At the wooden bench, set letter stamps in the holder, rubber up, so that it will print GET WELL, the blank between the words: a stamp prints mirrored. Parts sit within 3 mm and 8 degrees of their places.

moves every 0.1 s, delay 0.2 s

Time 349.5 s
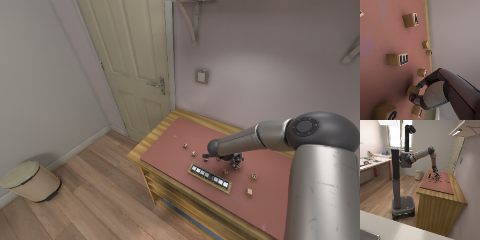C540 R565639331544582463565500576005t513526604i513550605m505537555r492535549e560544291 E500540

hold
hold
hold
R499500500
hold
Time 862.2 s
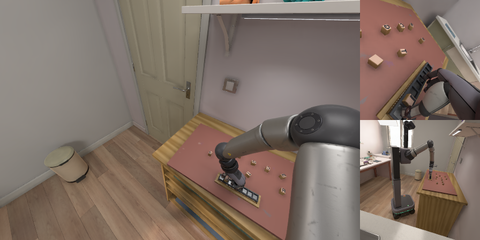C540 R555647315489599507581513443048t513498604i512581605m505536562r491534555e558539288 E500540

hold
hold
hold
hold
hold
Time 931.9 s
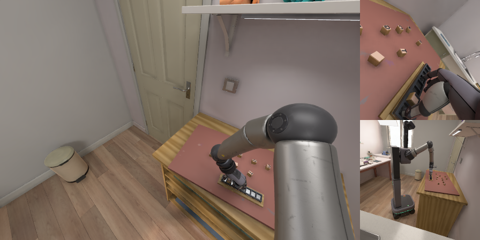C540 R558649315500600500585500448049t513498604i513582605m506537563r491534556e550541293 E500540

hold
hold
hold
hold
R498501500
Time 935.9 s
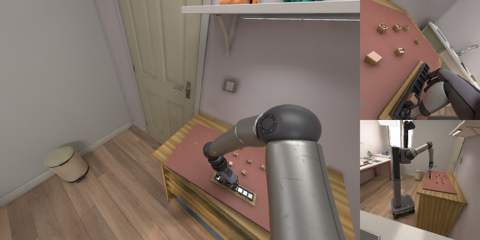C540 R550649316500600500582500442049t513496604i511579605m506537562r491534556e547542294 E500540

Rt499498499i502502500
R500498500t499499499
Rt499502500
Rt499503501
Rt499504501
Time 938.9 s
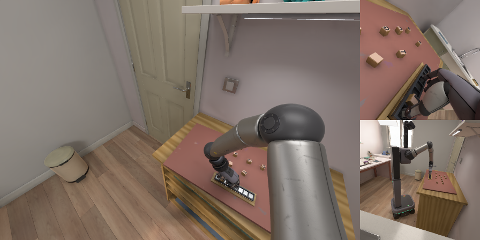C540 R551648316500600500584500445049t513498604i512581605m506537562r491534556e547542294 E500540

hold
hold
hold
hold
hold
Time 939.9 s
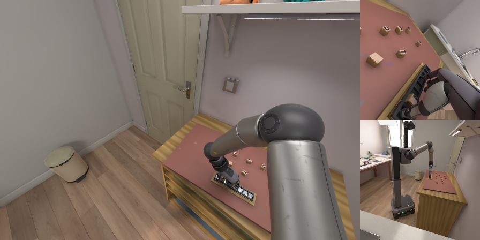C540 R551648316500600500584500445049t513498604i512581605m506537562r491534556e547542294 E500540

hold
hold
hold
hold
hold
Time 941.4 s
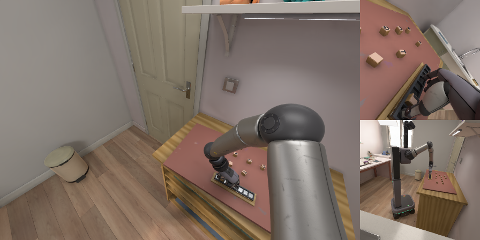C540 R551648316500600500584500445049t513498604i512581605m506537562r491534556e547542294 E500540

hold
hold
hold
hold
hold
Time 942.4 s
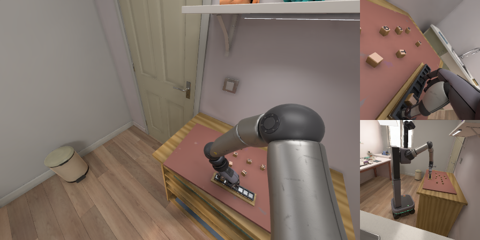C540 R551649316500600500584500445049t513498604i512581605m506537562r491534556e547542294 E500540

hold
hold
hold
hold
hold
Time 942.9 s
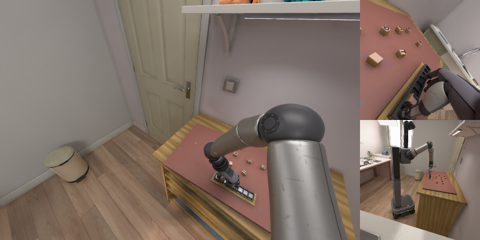C540 R551648316500600500584500445049t513498604i512581605m506537562r491534556e547542294 E500540

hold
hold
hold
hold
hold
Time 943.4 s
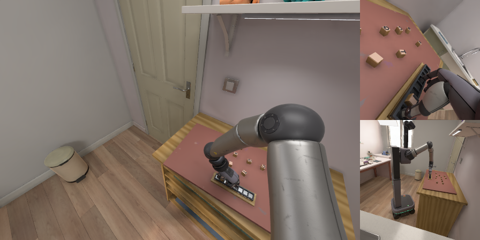C540 R551649316500600500584500445049t513498604i512581605m506537562r491534556e547542294 E500540

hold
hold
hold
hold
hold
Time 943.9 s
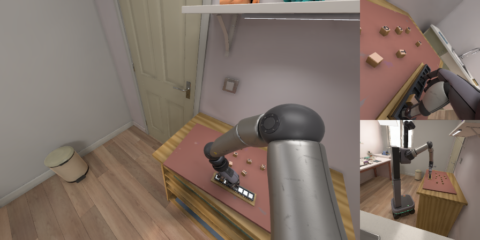C540 R551649316500600500584500445048t513498604i512581605m506537562r491534556e547542294 E500540

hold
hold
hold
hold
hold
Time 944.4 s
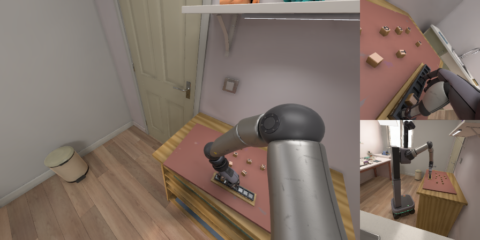C540 R551648316500600500584500445049t513497604i512581605m506537562r491534556e547542294 E500540

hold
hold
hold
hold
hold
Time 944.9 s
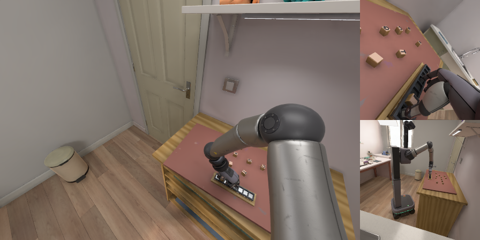C540 R551648316500600500584500445049t513498604i512581605m506537562r491534556e547542294 E500540

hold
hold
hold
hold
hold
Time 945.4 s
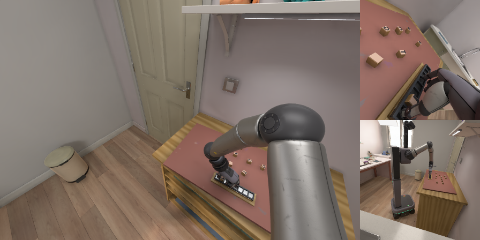C540 R551648316500600500584500445049t513497604i512581605m506537562r491534556e547542294 E500540

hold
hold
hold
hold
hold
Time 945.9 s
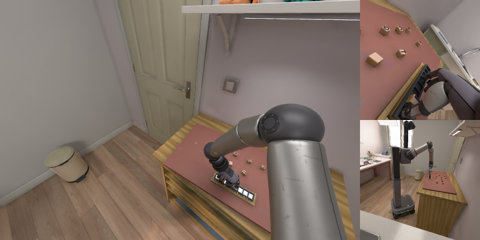C540 R551649316500600500584500445049t513498605i512581605m506537562r491534556e547542294 E500540

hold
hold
R499500500
R498501500
R498502500
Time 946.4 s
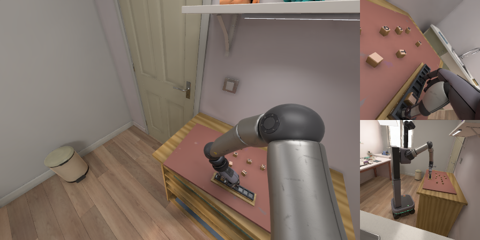C540 R551648316500600500584500445049t513498604i512581605m506537562r491534556e547542294 E500540

R498502500
R498502500
hold
hold
hold
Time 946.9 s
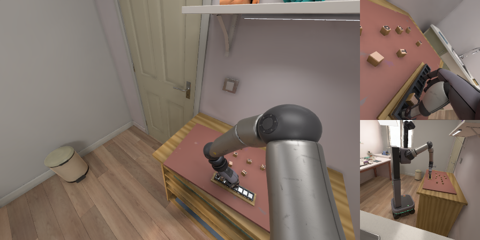C540 R551649317501600500584500445050t512497604i512581605m506537562r491534556e547542294 E500540

hold
R499501499500501500500
hold
hold
hold
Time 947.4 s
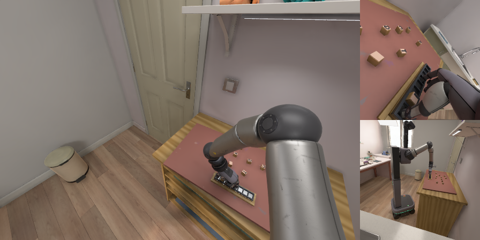C540 R551649317500600500583500445050t512497604i512582605m506537562r491534556e547542294 E500540

R500501500t500502500
hold
hold
hold
hold
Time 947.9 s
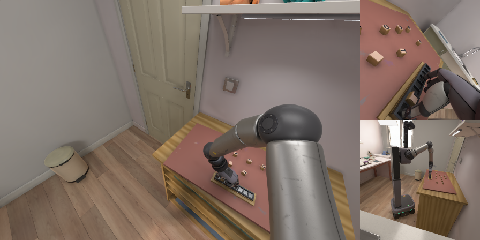C540 R551649317500600500583500444049t512497604i512582605m506537562r491534556e547542294 E500540

hold
Rt501501500
hold
hold
hold
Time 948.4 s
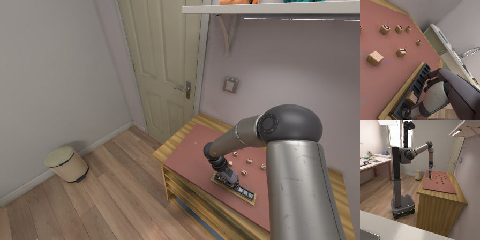C540 R551649317500600500583500444049t512498604i512582605m506537562r491534556e547542294 E500540

hold
Rt500501501
hold
hold
hold
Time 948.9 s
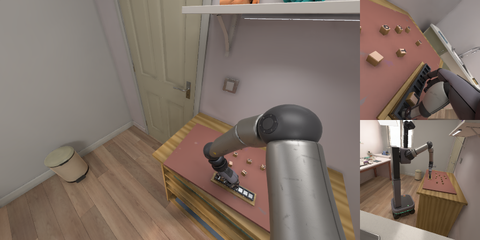C540 R551649317500600500583500444049t512497604i512582605m506537562r491534556e547542294 E500540

hold
hold
hold
hold
hold
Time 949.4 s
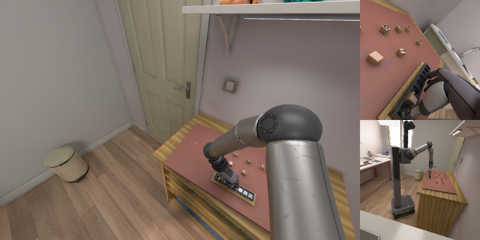C540 R551649317500600500583500444050t512497605i512582605m506537562r491534556e547542294 E500540

hold
hold
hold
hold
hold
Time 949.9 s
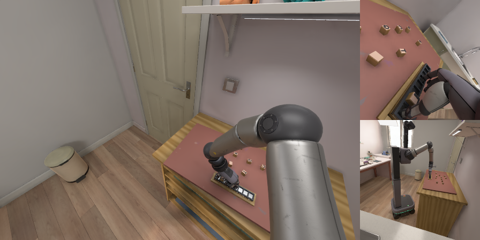C540 R551649317500600500583500444050t512497605i512581605m506537562r491534556e547542294 E500540

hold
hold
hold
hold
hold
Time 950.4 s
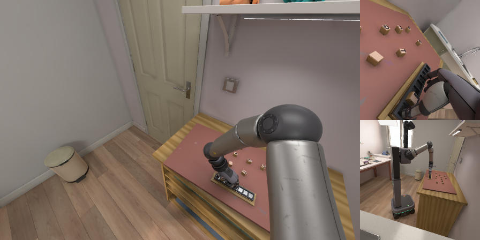C540 R551649317500600500583500444050t512497605i512582605m506537562r491534556e547542294 E500540

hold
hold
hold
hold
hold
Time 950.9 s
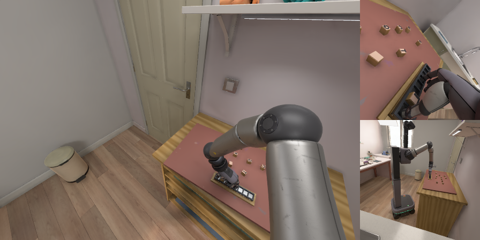C540 R551649317500600500583500444050t512497605i512582605m506537562r491534556e547542294 E500540

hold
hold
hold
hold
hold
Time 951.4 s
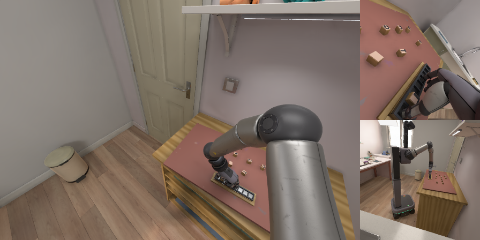C540 R551649317500600500583500444050t512497604i512582605m506537562r491534556e547542294 E500540

R499502500
R498502500
R497502500
R497503500t501502500
R497503500
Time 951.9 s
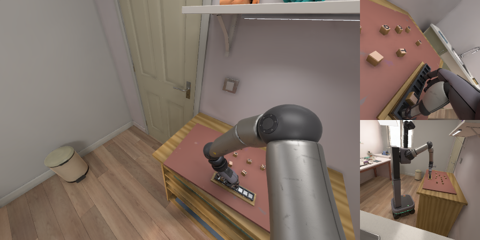C540 R551649317500600500583500444050t512497605i512582605m506537562r491534556e547542294 E500540

hold
hold
hold
hold
hold
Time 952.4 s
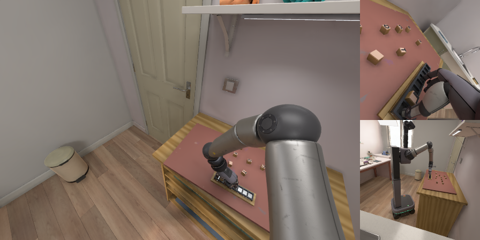C540 R550649317500600500583500444049t513498604i512582605m506537562r491534556e546542295 E500540

Rt500501500
R499503500
Ri501498500
hold
Ri501498501
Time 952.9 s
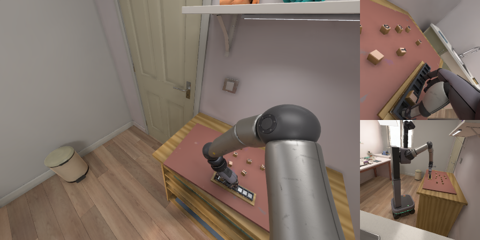C540 R550649317500600500583500444049t513498604i512582605m506537562r491534556e546542295 E500540

hold
hold
Rt500501501
Ri500498500
hold
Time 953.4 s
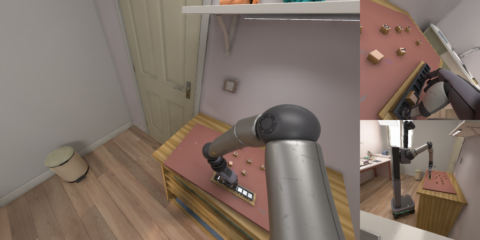C540 R550649317501600500583500444049t513498604i513582605m506537562r491534556e546542295 E500540

Ri500498500
hold
hold
hold
Rt499502499i500499500
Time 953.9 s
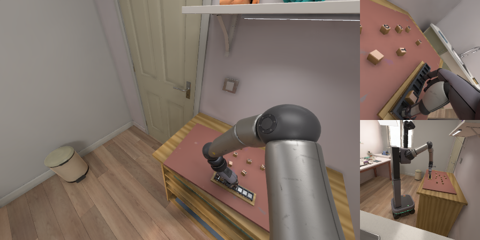C540 R550649317500600500583500444049t513498605i512581605m506537562r491534556e546542295 E500540

hold
hold
hold
Rt500501501
hold
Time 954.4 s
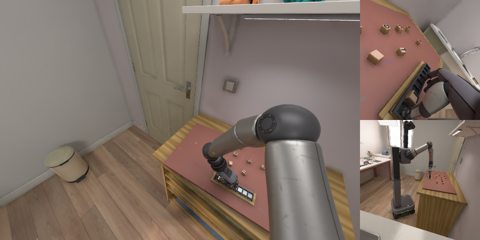C540 R550649317500600500583500444048t512498604i512581605m506537562r491534556e546542295 E500540

hold
hold
hold
hold
Rt501501500
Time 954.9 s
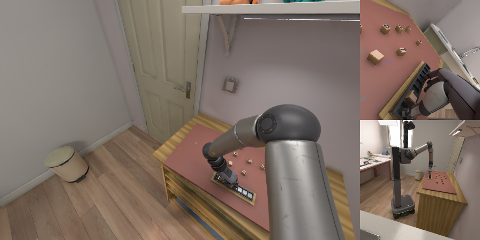C540 R550649317500600500583500444049t512498605i512581605m506537562r491534556e546542295 E500540

hold
hold
hold
Ri501499501
hold
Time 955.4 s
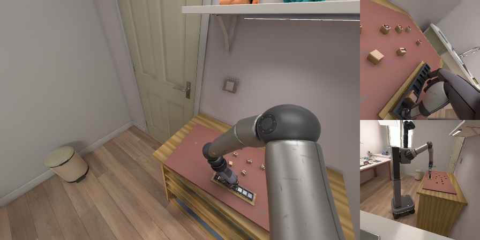C540 R550649317500600500583500444049t513497604i512581605m506537562r491534556e546542295 E500540

hold
hold
Ri500498500
hold
Rt499502500
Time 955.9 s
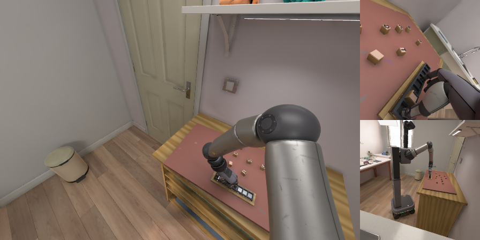C540 R550649317500600500583500444049t513498604i513582605m506537562r491534556e546542295 E500540

Ri500498500
hold
hold
Ri501498501
Rt500501501
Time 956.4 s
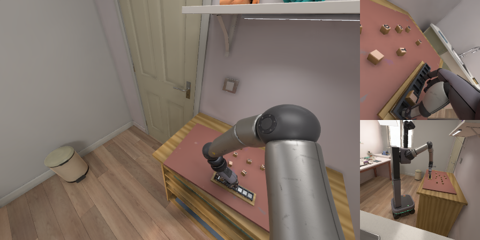C540 R550649317500600500583500444049t512498604i512581605m506537562r491534556e546542295 E500540

hold
hold
Ri500499500
hold
R500502500
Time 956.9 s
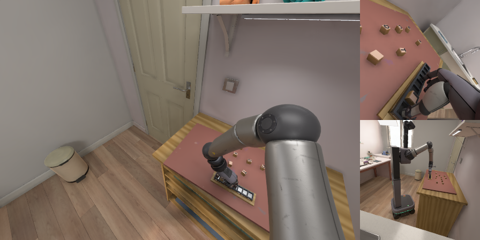C540 R550649317501600500583500444049t512497605i513581605m506537562r491534556e546542295 E500540

R500500501
R501498501t501501500
R502497501
R502494500
R501491500
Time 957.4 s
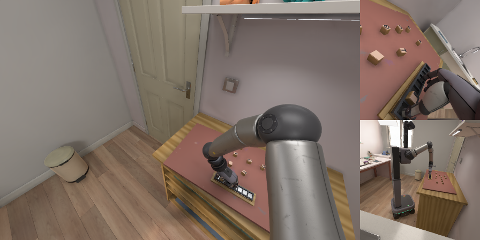C540 R550649317500600500583500444049t512498605i513581605m506537562r491534556e547542294 E500540

R500488500
R499488500
R499489500
R499491499
hold
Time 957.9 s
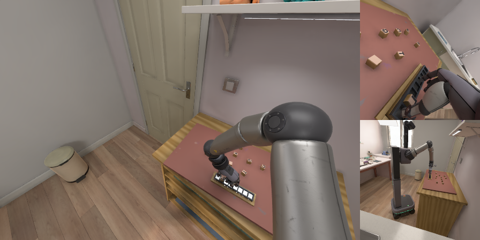C540 R551645317500600500583500444048t513498605i513580605m506537562r491534556e547540292 E500540

hold
hold
hold
hold
hold
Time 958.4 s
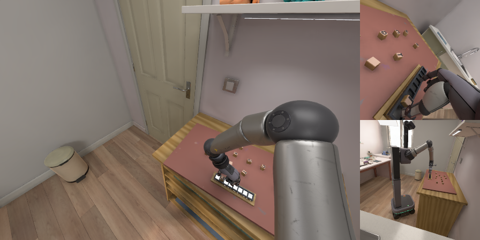C540 R551644317500600500583500444048t513498605i513580605m506537562r491534556e548538291 E500540

hold
hold
hold
hold
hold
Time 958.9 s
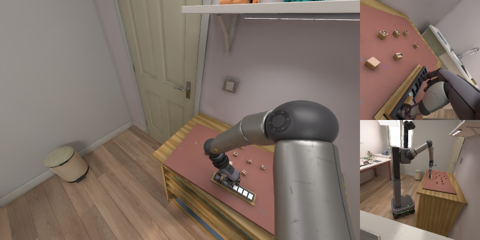C540 R551644317500600500583500444048t513498605i513580605m506537562r491534556e548538291 E500540

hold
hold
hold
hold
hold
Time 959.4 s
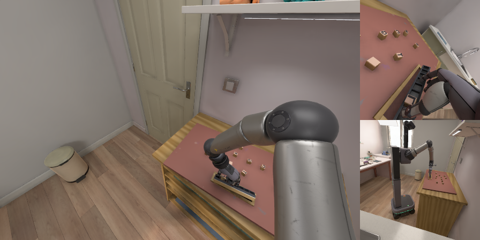C540 R551644317500600500583500444048t513498605i513580605m506537562r491534556e548538291 E500540

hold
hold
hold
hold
Ri500501500
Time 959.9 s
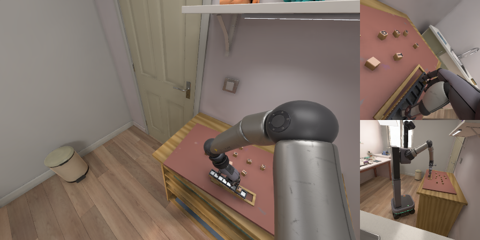C540 R551644317500600500583500444048t513498605i513580605m506537562r491534556e548538291 E500540

hold
hold
hold
hold
hold
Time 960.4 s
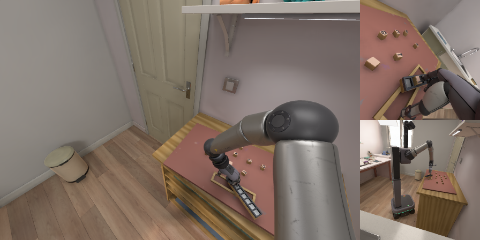C540 R551644317500600500583500444048t513498605i513581605m506537562r491534556e548538291 E500540

R499499500
hold
hold
hold
hold
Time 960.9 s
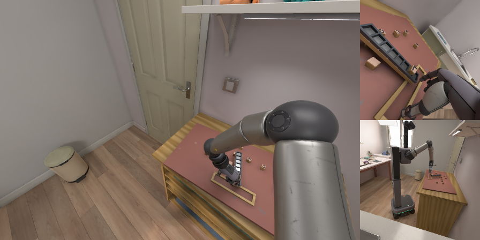C540 R551643317500600500583500444048t513498605i513581605m506537562r491534556e548538291 E500540

hold
hold
hold
hold
R499494499e498496497
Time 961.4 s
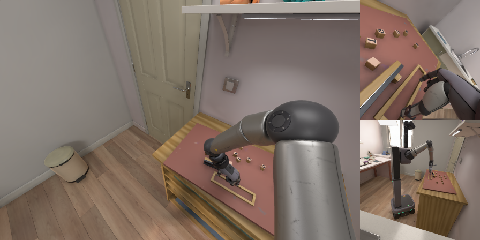C540 R551643317500600500583500444048t513498605i513581605m506537562r491534556e548538291 E500540

R499489499e499492495
R499483499e500489492
R499480499e502487490
R499480500
R499483499
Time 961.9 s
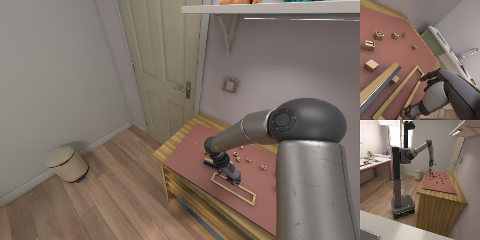C540 R551640317500600500583500444048t513498605i513581605m506537562r491534556e548536290 E500540

R499489499
hold
hold
hold
hold
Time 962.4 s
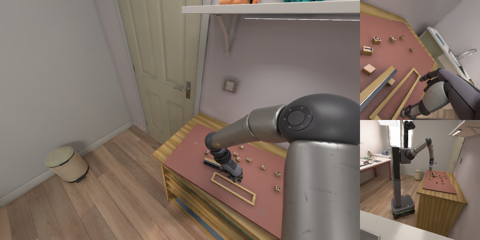C540 R551635317500600500583500444048t513498605i513581605m506537562r491534556e548533287 E500540

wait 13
R499500501499496501500
R498500502498491501500
R497501504496484502500
R496501505494478503500
R495501507493472503500
R494502508491467503500
R493502509490462501500e494500501
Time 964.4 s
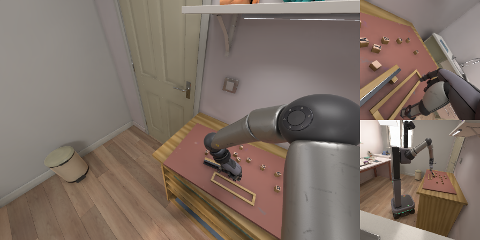C540 R550635318498600496591500458048t513498605i513581605m506537562r491534556e549533287 E500540

R492503510489458500500e492500502
R491503511488454499500e490500502
R490503511487452497500
R489503512487449495500
R488504511487447493500
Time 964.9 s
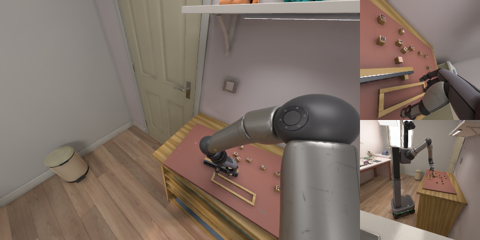C540 R548636321503598481599499512048t513498605i513581605m506537562r491534556e547533288 E500540

R487504511488446491500
R487505510489445489500
R487504509492444487500
R487505508494444486500
R487505507496445485500
